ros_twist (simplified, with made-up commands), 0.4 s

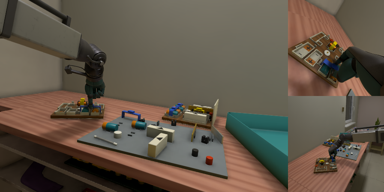R 726 -196 54, 0 0 -100, 96 28 0, 0, tips 16 37 122, 16 63 122, 7 33 70, -8 29 64, -17 31 56. Base. Camera -6 -466 244, 98 7 -18, 8 -99 6

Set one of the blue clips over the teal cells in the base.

twist: {linear: {x: 0.005, y: 0.002, z: 0.003}, angular: {x: 0.00, y: 0.00, z: 0.00}}
gripper: {position: 0.000}
thumb: {thumb_x: 0.001, thumb_y: -0.025, thumb_z: 0.006}
index: {index_x: -0.003, index_y: 0.021, index_z: 0.005}
middle: {middle_x: 0.000, middle_y: 0.000, middle_z: 0.000}
ring: {ring_x: 0.001, ring_y: 0.000, ring_z: 0.002}
little: {little_x: 0.000, little_y: 0.000, little_z: 0.000}
cmd_vel: {linear: {x: 0.000, y: 0.000}, angular: {z: 0.000}}
